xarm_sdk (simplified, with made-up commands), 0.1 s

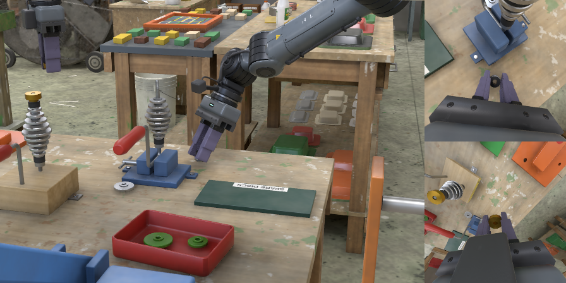R 346 -303 232, 0 0 -100, -73 -68 0, 27. L 248 -15 29, 35 -35 -87, -71 -70 0, 24. Base. Camera 1508 345 513, -91 -24 -33, -25 97 0
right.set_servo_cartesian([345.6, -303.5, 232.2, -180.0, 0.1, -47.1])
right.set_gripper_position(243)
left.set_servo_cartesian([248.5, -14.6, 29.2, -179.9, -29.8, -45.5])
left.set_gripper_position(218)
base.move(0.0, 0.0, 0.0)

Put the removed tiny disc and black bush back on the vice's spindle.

right.set_servo_cartesian([345.6, -303.4, 232.5, -180.0, 0.1, -47.1])
right.set_gripper_position(0)
left.set_servo_cartesian([249.1, -15.1, 52.8, -180.0, -29.9, -45.4])
left.set_gripper_position(5)
base.move(0.1, 0.0, 0.0)
